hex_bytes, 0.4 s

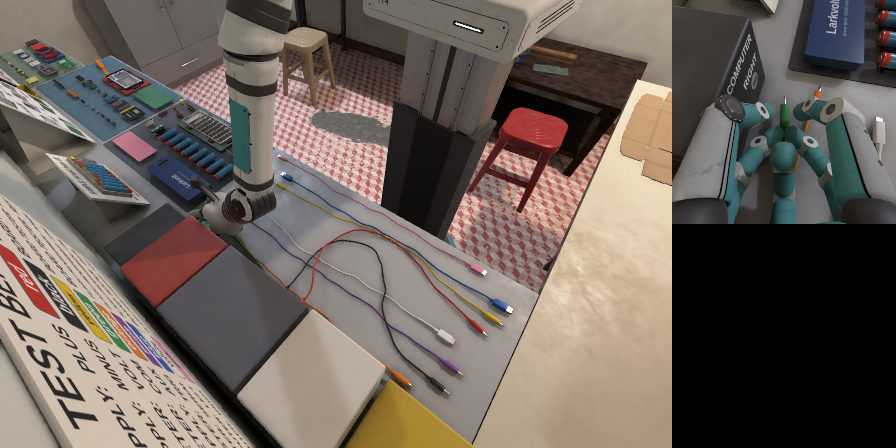R -342 638 492, -66 68 33, 76 60 27, 22, tips 0 -29 146, 28 -9 147, 6 6 146, 12 -17 93, -7 -4 146. Base. Camera 669, -2 80 60, 100 3 0

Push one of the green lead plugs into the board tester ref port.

81A7D67D8800800800E188008008008008008007DE81280880080080080F8257F0800800800
